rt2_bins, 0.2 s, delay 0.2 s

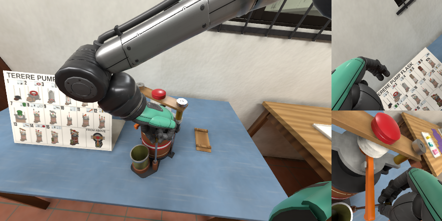R 372 -81 206, -11 1 -99, 20 -98 -3, 0, tips 16 39 125, 23 52 125, 6 56 125, -9 41 60, -21 40 55. L 427 370 472, 29 -20 -94, -76 54 -35, 72, tips 15 -3 125, 24 -90 125, 6 -90 125, -10 -41 66, -22 -39 60. Base. Head -19 27. Camera 190 -29 469, 71 -29 -64, -31 -95 8

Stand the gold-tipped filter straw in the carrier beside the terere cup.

0 129 128 118 128 129 128 255 128 128 128 128 128 128 128 128 128 128 128 128 128 128 128 128 128 128 128 128 128 65 128 128 128 128 128 128 128 128 128 128 128 128 128 128 128 128 128 128 128 128
